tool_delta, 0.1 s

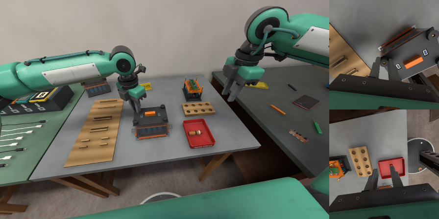R 240 252 332, 0 100 0, 15 0 -99, 31. L -128 341 351, 1 100 1, 82 0 -57, 20. Base. Head -8 45. Camera 457, 0 71 71, 100 0 0

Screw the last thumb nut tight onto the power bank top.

R500500500500500500500 L500500500500499559480 B500500500 E501500
